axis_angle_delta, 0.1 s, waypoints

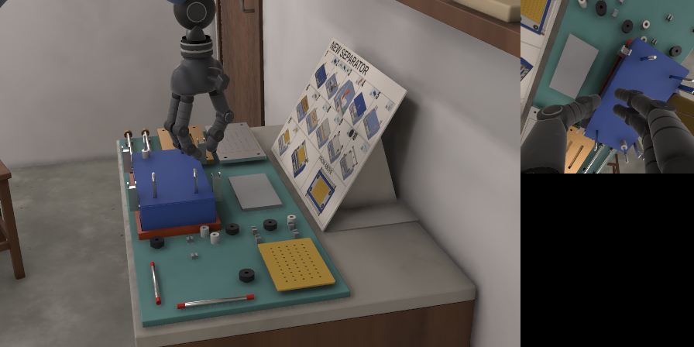R 685 20 132, -1 -2 -100, -89 -47 2, 20, tips 0 -22 176, 15 21 178, -15 21 178. Base. Camera 577 -1286 650, 15 90 -41, 98 -18 -2

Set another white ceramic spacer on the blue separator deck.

position: 2.0 -1.8 -0.3; rotation: 0.00 -0.06 -1.00 11.1; gripper: 2.0; thumb: 0.0 0.0 0.0; index: 0.0 0.0 0.0; middle: 0.0 0.0 0.0
base: 0.0 0.0 0.0
